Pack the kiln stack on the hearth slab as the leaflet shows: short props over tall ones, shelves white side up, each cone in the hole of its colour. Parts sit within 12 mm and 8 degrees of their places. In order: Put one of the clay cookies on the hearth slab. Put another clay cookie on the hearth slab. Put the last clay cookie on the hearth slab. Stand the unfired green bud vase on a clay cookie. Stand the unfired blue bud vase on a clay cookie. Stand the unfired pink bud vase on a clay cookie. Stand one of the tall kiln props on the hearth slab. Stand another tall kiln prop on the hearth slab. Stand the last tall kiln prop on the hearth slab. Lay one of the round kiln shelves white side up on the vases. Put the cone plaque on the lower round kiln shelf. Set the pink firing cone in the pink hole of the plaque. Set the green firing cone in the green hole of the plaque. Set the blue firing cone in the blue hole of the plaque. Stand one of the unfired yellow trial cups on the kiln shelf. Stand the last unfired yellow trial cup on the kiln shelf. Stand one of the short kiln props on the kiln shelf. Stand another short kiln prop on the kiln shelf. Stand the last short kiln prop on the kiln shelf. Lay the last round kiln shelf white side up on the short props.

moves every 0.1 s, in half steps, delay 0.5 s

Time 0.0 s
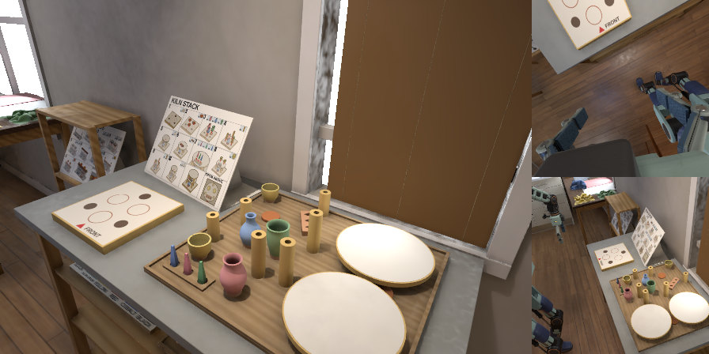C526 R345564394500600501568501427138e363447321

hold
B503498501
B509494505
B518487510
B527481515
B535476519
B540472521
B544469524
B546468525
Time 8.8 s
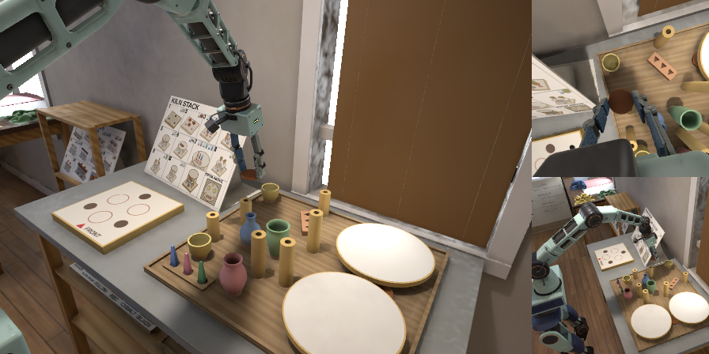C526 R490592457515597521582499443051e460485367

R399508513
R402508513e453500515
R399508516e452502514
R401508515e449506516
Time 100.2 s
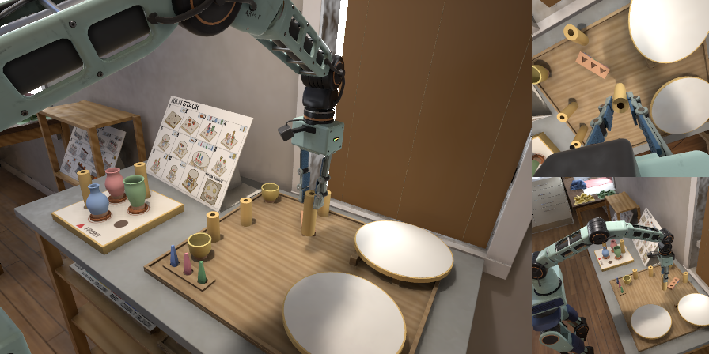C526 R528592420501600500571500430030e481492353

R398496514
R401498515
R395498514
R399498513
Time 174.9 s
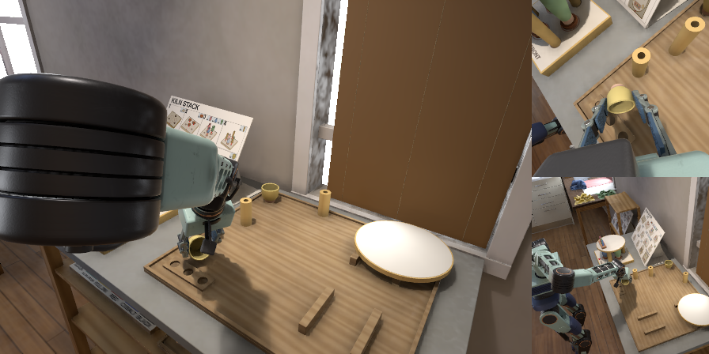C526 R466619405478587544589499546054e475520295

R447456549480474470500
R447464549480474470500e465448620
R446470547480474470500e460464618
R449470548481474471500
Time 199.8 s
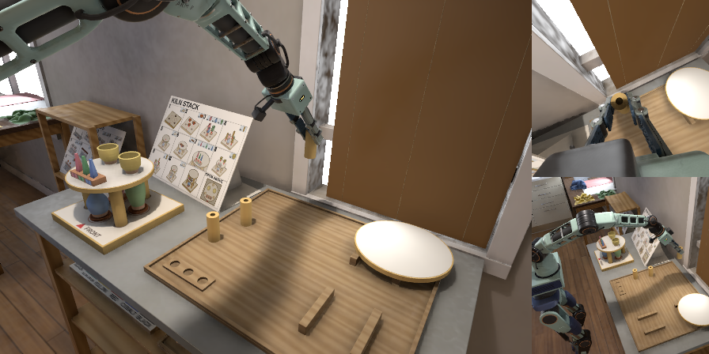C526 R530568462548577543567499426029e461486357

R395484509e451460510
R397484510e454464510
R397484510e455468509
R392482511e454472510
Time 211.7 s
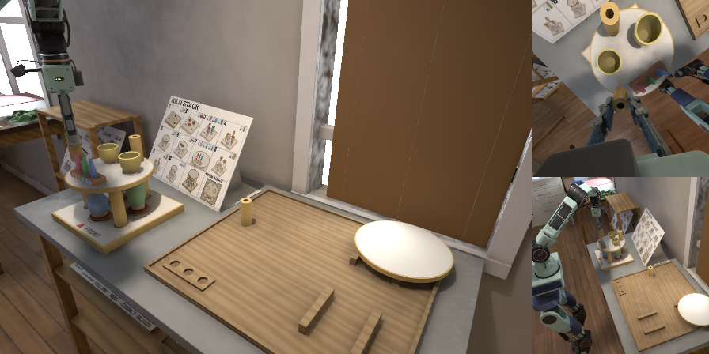C526 R374574459500600499553499415029e418475389

R504522502
R501520502
R500518500502500499500
R500514500
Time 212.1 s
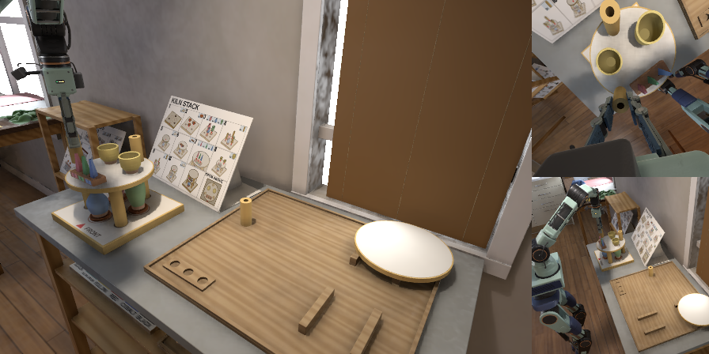C526 R374575459500600500553500415029e418476389

hold
hold
R500500500
hold
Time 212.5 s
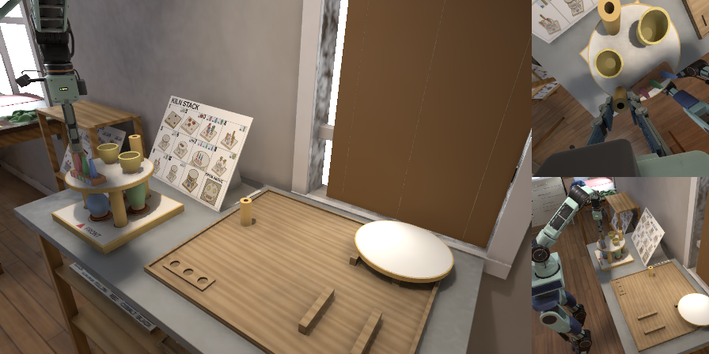C526 R374580459500600499553500415029e418477390

hold
hold
R501502502500500500517
hold
hold
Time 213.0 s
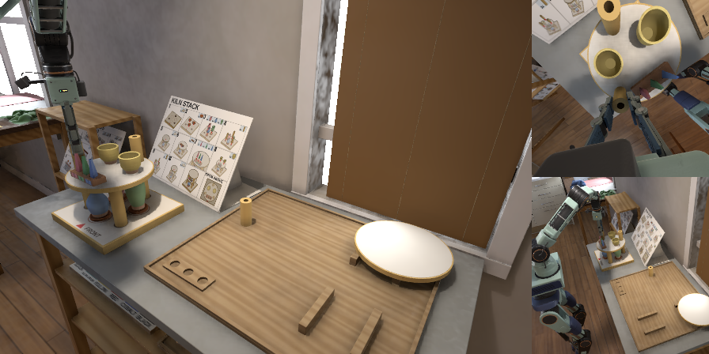C526 R374580459500600500553500415029e418477390

hold
hold
hold
R500494500
R502482499
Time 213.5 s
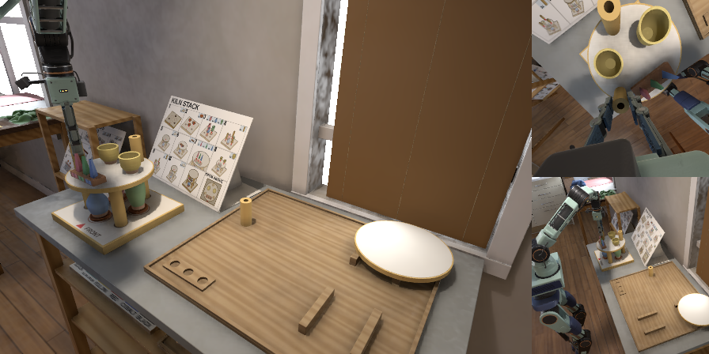C526 R375581459500600500553500415036e418477390

R506468498
R514452499
R524446498
R539452497
R552466493e529488476
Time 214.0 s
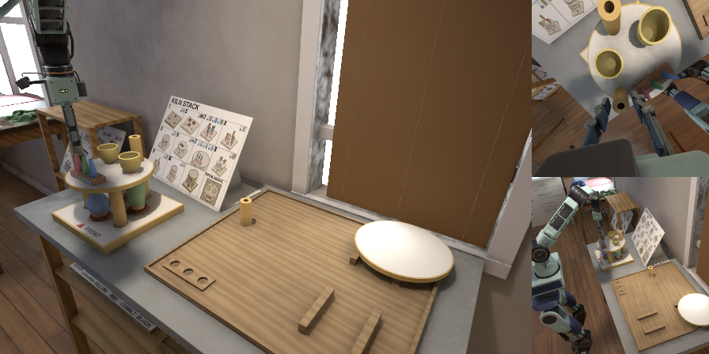C526 R374580459500600500553500415046e418477390

R569482492
R582498492498500501500
R589512491
R592522492
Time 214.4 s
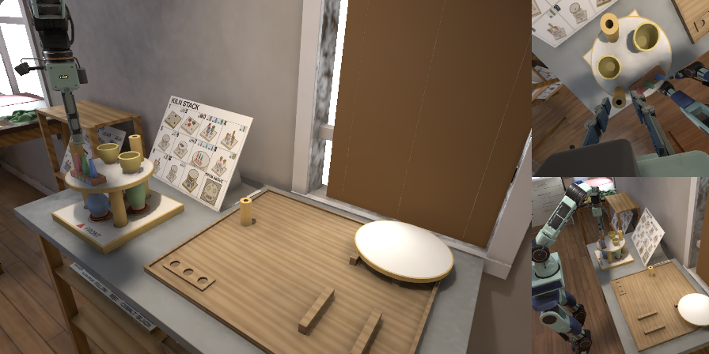C526 R378571459500600500553500415046e419473386

R593528490e545512479
R593532490e546516480
R593532490e542518481
R596534491e542518481
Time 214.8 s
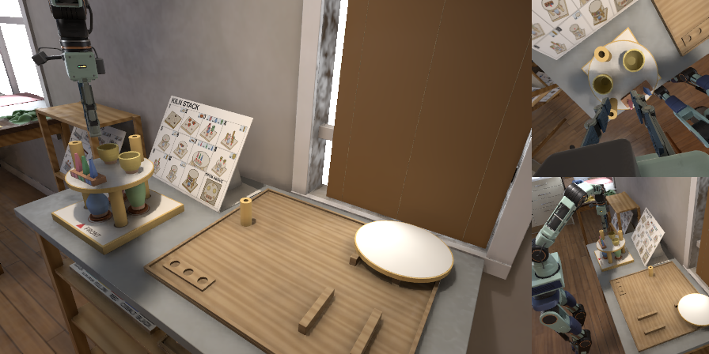C526 R392566457500600500553500415046e426470380

R598534489e540520482
R596532491e538522484
R592532492e537526485
R593532490
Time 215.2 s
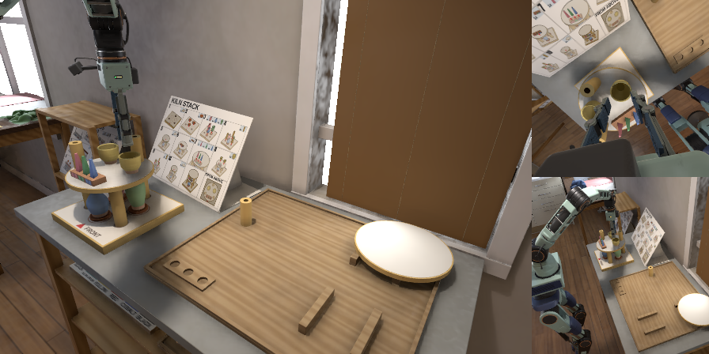C526 R413572455500600500553500415046e436473375

R596532491
R595532489
R593532490
R595534492e535542489
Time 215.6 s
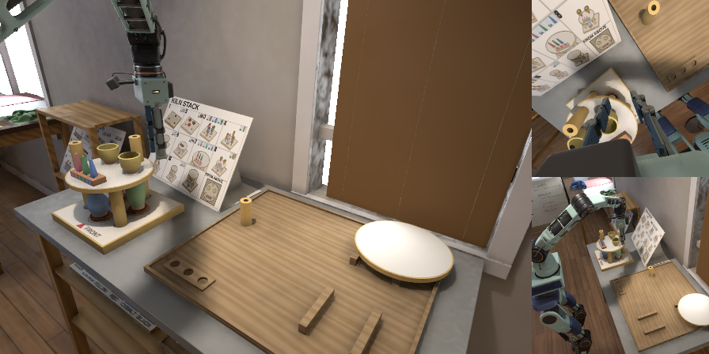C526 R434579453500600500553500415046e445478372

R596536491
R590536490
R589536491502500499500
R577536493
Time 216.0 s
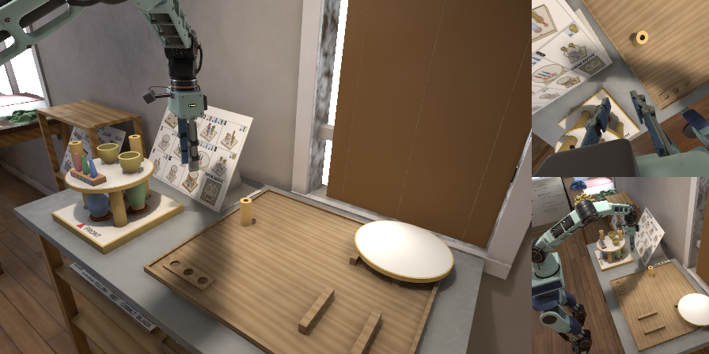C526 R455586451500600499553500415046e452484369

R557534494
R536528496
R516516500
hold
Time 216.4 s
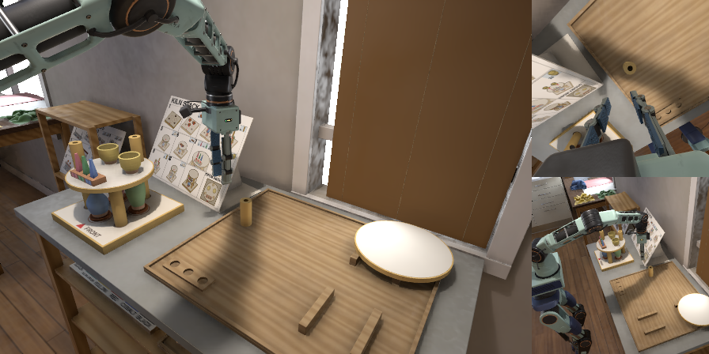C526 R476594448499600499553500415046e459494368

hold
R502516499
R506532498
R506546501e507530505
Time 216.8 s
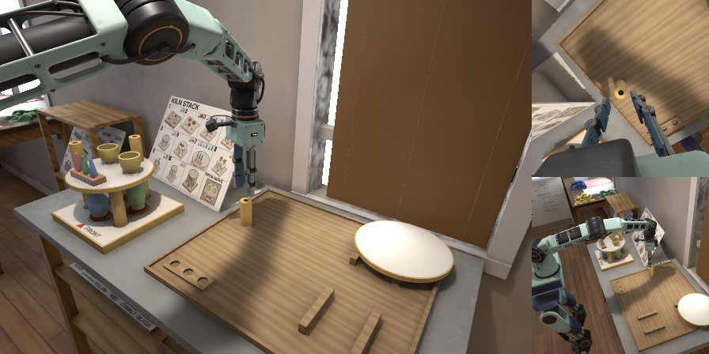C526 R489601447499600500553500415046e462502369

R503550500e507532505
R500542500e504524505
R500528500e501514504
R500516500e501510502
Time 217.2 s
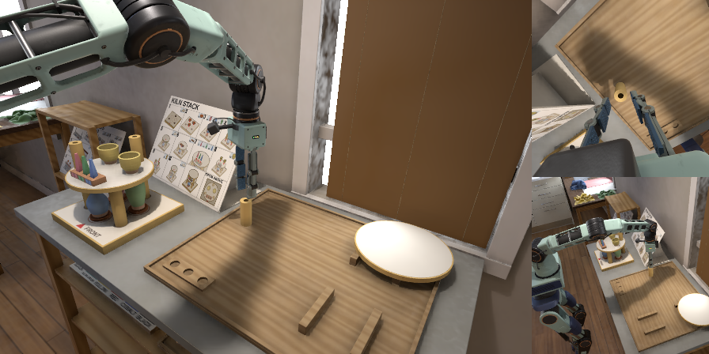C526 R490603447500600500553500415046e463503369

R500508500
R500502500
hold
hold
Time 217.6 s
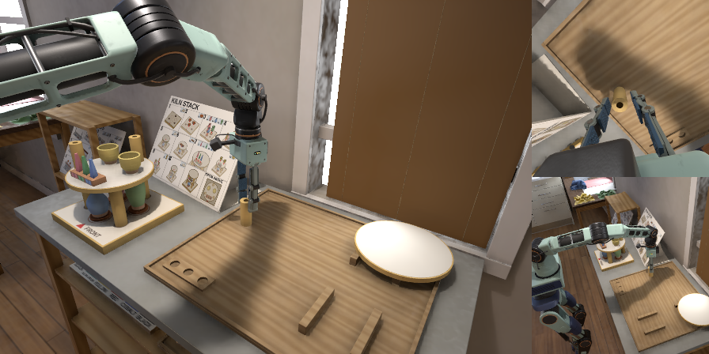C526 R491613447500600500553500415046e464510370

R500500500500500500474
hold
hold
hold
hold
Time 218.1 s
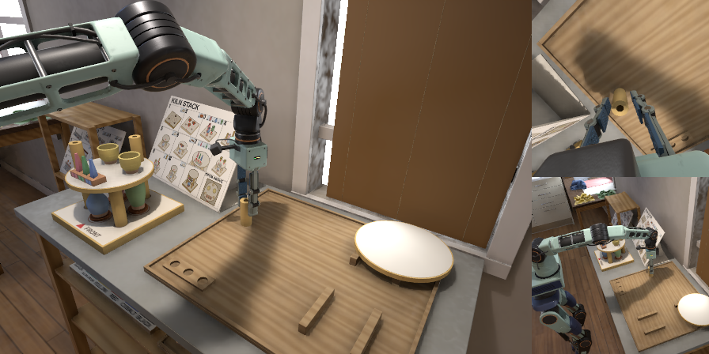C526 R491616447500600500553500415046e464511371

hold
R500492500
R497476500
R494456499
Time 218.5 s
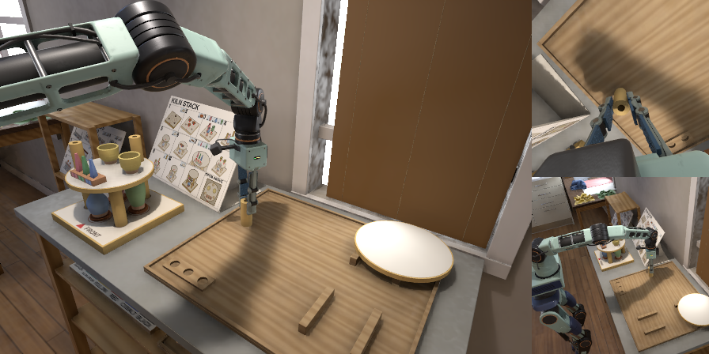C526 R491615447500600500553500415030e464511371

R486438499
R475432498
R462432495
R448436494e489446481
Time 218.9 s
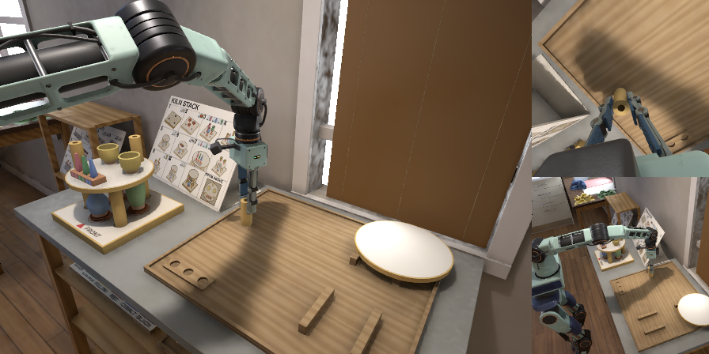C526 R491614447500600500553500415030e464511371

R437442493
R426450492
R414458491
R407464488
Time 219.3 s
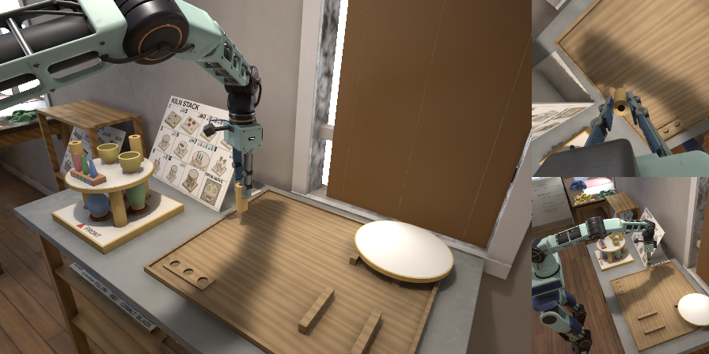C526 R487601447500600500553500415030e462502368

R405470488e474456490
R403474489e474462493
R405476488e469462497
R405476488e467464501
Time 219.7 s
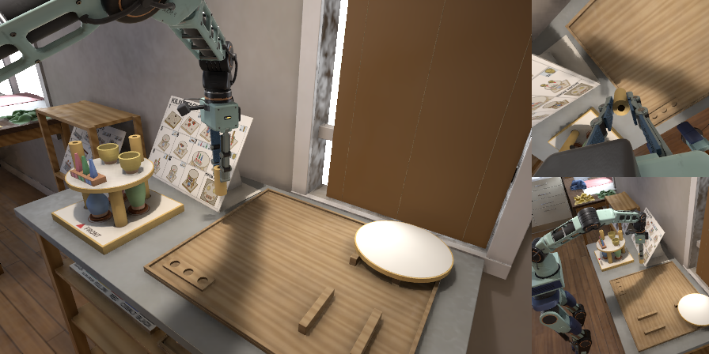C526 R472589445501600500553500415030e459489364

R403476489e466466502
R403476489e464468504
R407478488e464470504
R406480487e464474507
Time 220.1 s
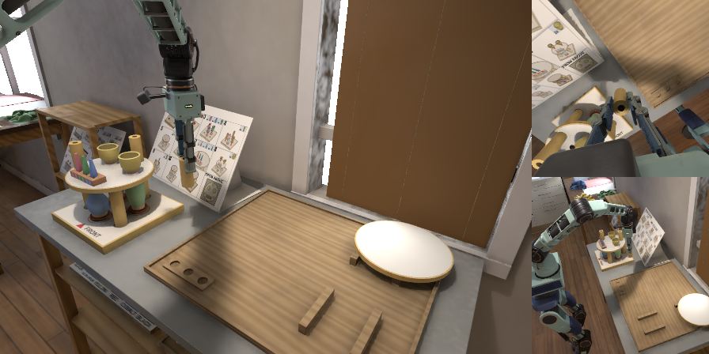C526 R450583442501600500553500415030e452478362

R407482488e465478508
R418490492e469484510
R438500494e476492512
R462506495e488498510
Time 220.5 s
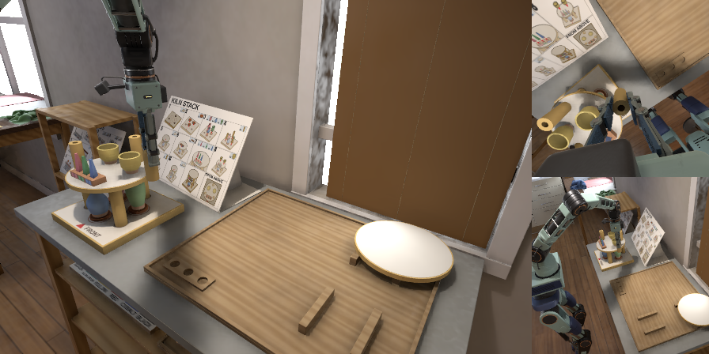C526 R429578440500600500553500415030e444469362

R486504499e497502505
R499502498e501502502
R502500499500500500500e503502500
R500500500e501500502
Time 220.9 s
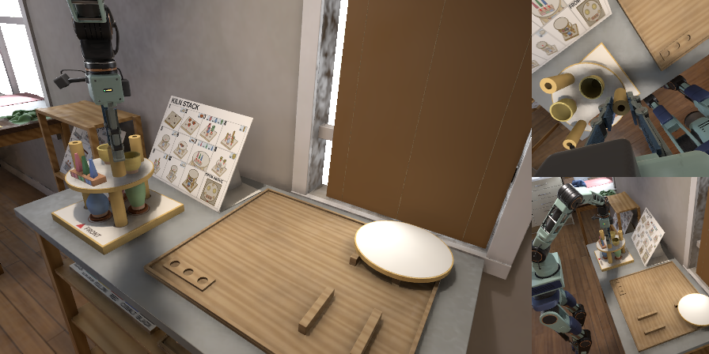C526 R410575438500600500553500415030e436464364

hold
hold
R500510500
R500522500
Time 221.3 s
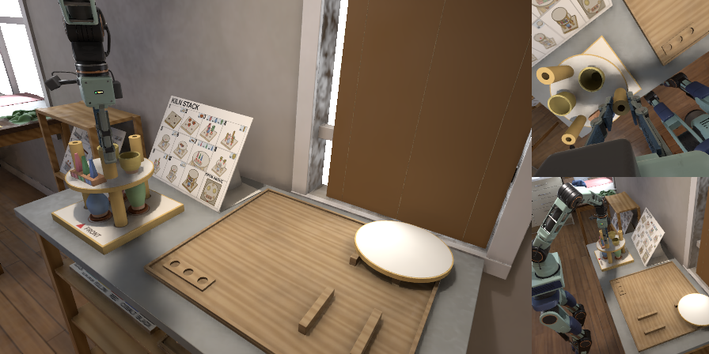C526 R407576437500600500553500415030e434464365

R500522500
R500516500
R500508500
hold
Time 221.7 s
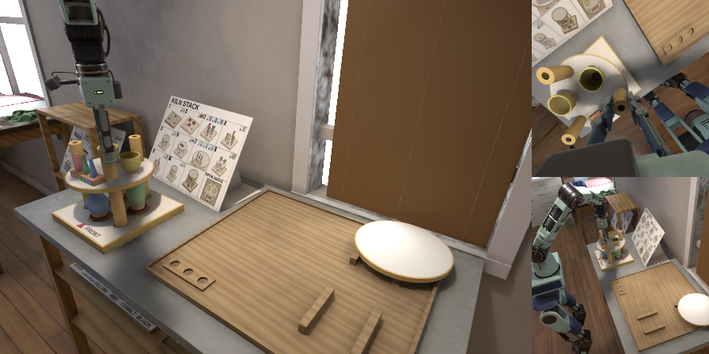C526 R407577437500600500553500415030e434464365

hold
R500498500500500500513
hold
R500500500
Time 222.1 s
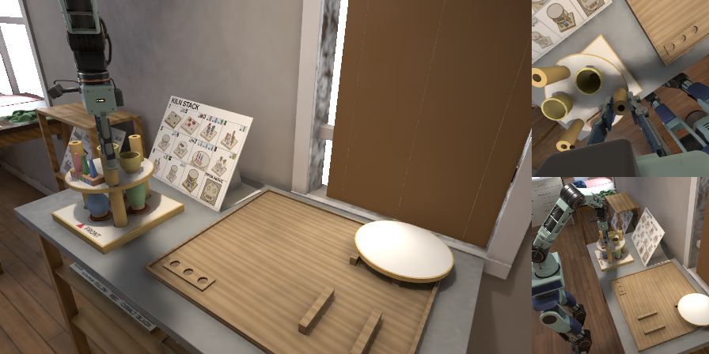C526 R407581437500600500553500415030e435465367

hold
R500498500
R500482500
R502464499
R510452497503502500500
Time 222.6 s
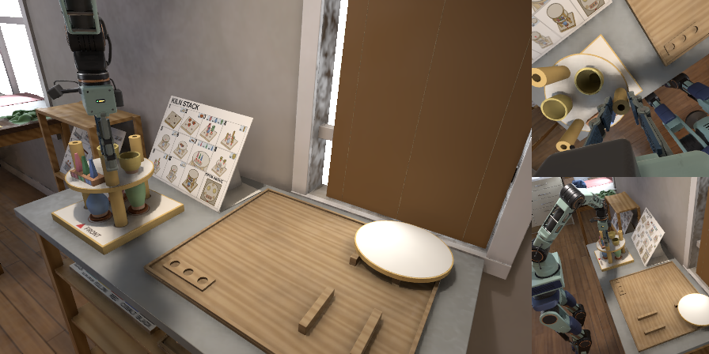C526 R407581437500600500553500415040e435465367

R522450492506506501500e498476457
R548468483509508498500e508476447
R572492477512510498500
R588514471516514500500
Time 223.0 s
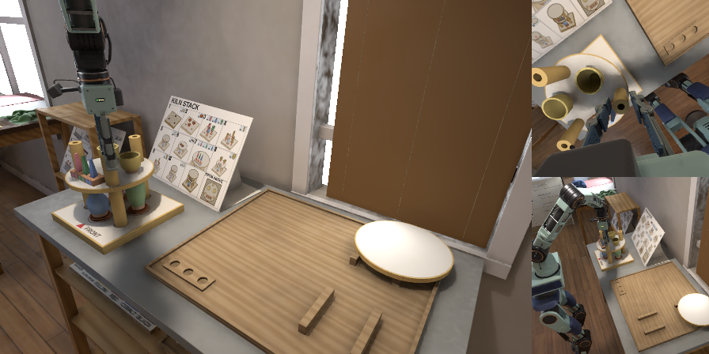C526 R407579437500600500553500415043e435465367

R595526468518516500500
R595530468522516498500e513490440
R598532468523520496500e512492446
R598532468523522496500e507494452
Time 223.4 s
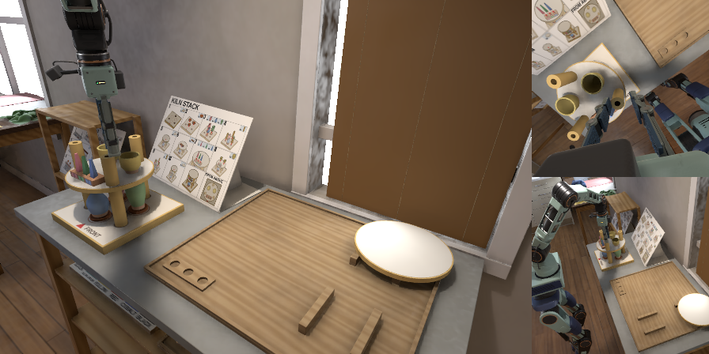C526 R412570435501600504550503414043e434459357

R597530469524522498500
R598532468526522497500
R600532467527524495500
R597532469527524495500
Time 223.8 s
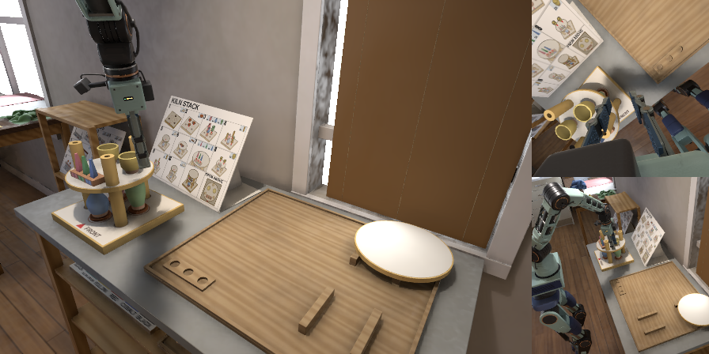C526 R433575428503598518540516410043e437456344

R595530468527524495500
R597530466529526497500
R598528468530526496500
R601530468529526494500
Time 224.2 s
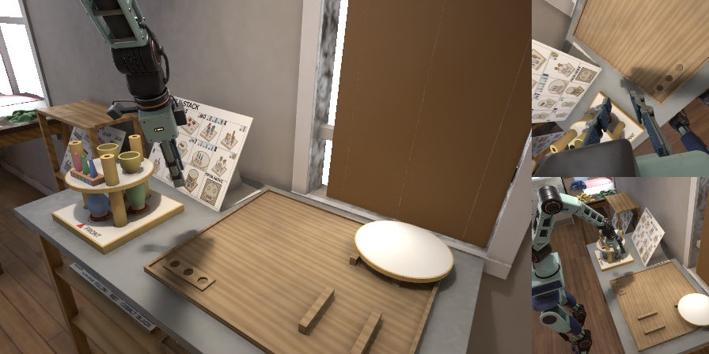C526 R455582421509593536525532409043e439455334

R601530468529526494500e555546509
R601530465527526495500e563554495
R600532467527526495500e567562484
R598532468527526495500e568570475
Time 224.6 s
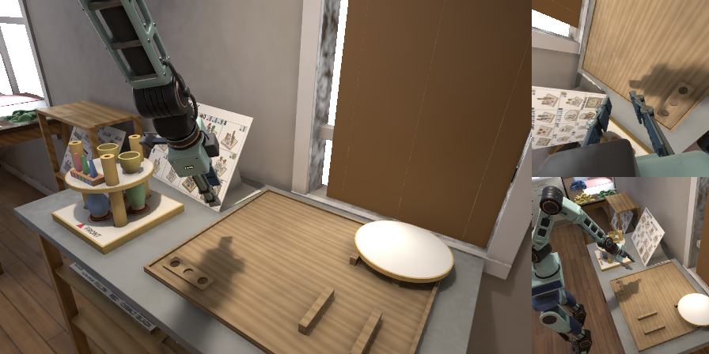C526 R476589414518583552509552415043e441457337

R598534468529524497500e564574470
R600534467529524497500
R600534467526522497500
R599532470523522496500
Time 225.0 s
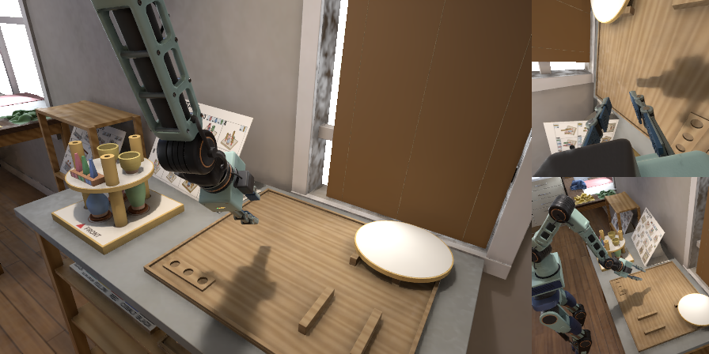C526 R498595407532569565496570428043e452466338

R599532470523520496500
R598532468522520498500
R597534466519518497500
R592534470517516499500
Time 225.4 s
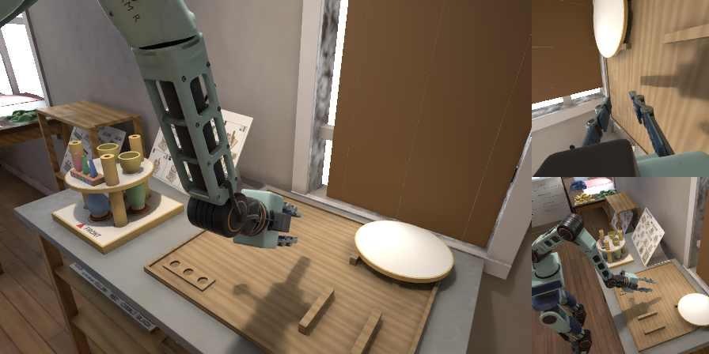C526 R520602400546553571486583447043e466482331

R585536474514514499500
R558532483509508498500
R530528493504506499500
R513518500
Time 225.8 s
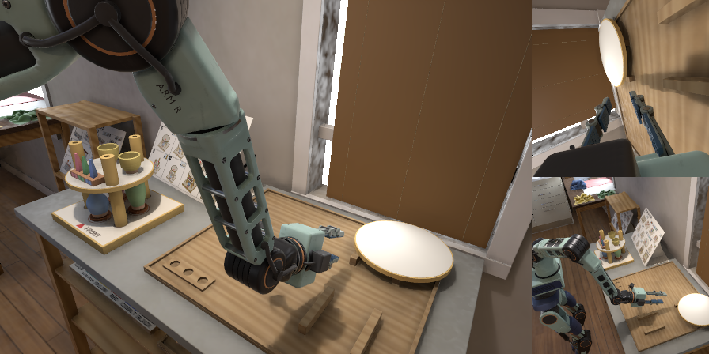C526 R542609392557540572481591465043e475500323

R504510502
R501502502500500500500
hold
hold
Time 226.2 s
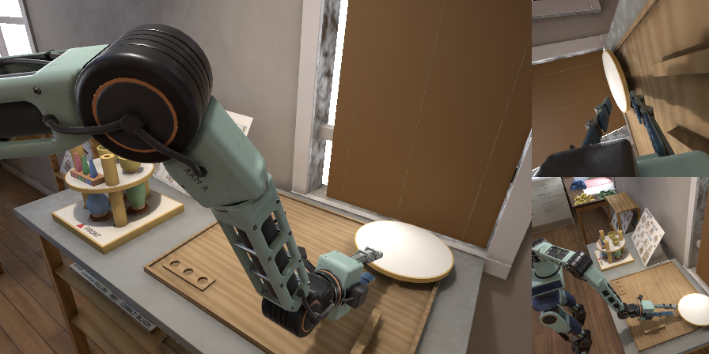C526 R559617386564532570479595476043e479517318

R504502507500500500494
R509506514
R514510520
R520510525
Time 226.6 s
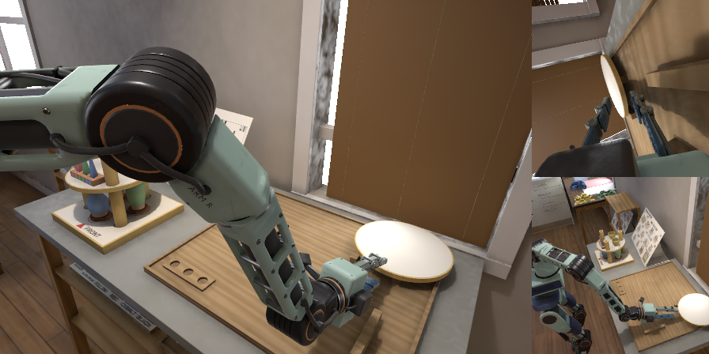C526 R561619386565531570479595477043e479520318

R523512528
R526512528
R523512525
R521510522
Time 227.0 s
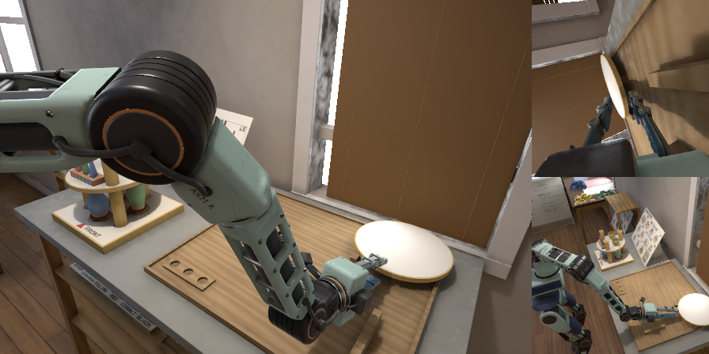C526 R562620387565531570479595477037e480521319

R518510519
R517510520
R511508514
R505506506
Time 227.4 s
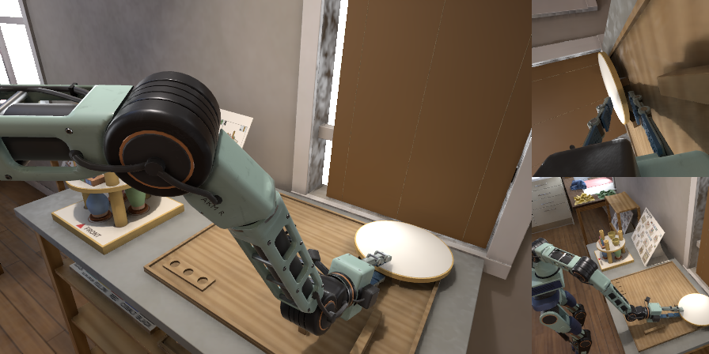C526 R567622393565531570479595477037e480526323

R503502503
hold
hold
hold
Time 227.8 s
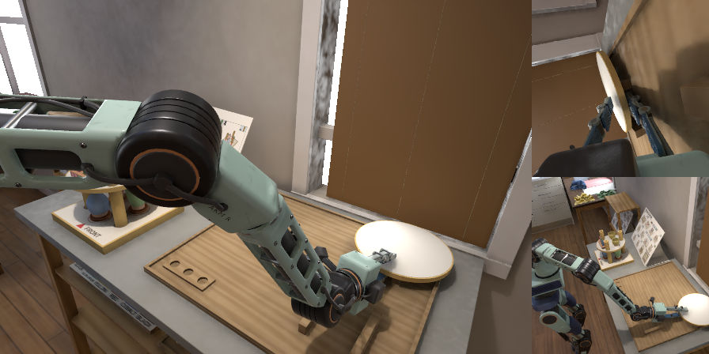C526 R571624397565531570479595477036e480531327

R501502502500500500463
hold
hold
hold
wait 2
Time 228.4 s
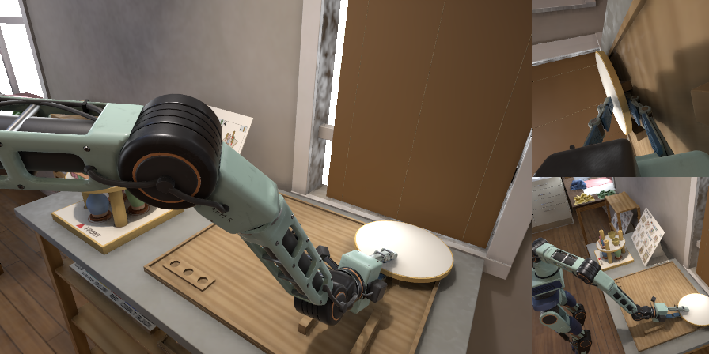C526 R572624398565531569479595477035e480532327

hold
hold
R499498498498500501500
R500488500502500499500
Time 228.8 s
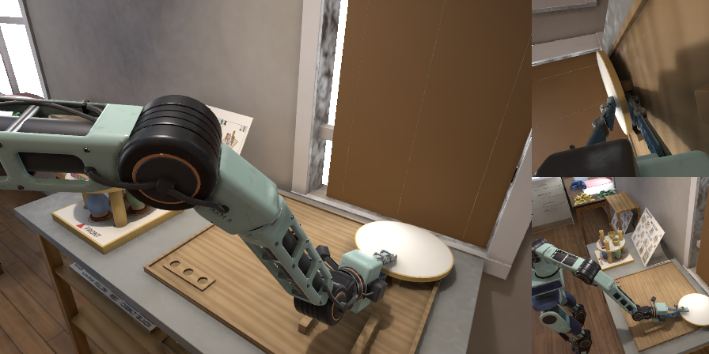C526 R572624398565530570480595478023e480532327

R500480500506500495500
R499476498509500492500
R499472496512502493500
R499466496515502490500
